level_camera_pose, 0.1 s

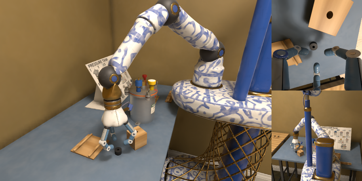R -67 401 454, 7 99 -12, 41 -13 -90, 45, tips 0 -32 134, 26 15 133, -26 15 133. Base. Camera 453, 0 38 93, 100 0 0
R483600363507599488541487410045t500500500i500500500m500500500 B500500500

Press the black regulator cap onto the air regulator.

R483600365508599488550485415038t500504498i495497498m505497498
